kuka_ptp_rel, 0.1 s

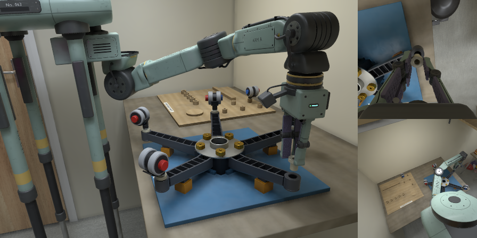R joints 29 108 92 59 -107 -98 -79, 547 -553 141, 0 0 -100, -18 -98 0, 23. Torso joints 600. Base. Camera 197 -978 419, 21 91 -35, 97 -25 -6

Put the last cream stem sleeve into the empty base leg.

PTP_REL {A1 -0.02, A2 -0.24, A3 0.04, A4 0.27, A5 0.16, A6 0.23, A7 -0.21}
GRIP(0.0)
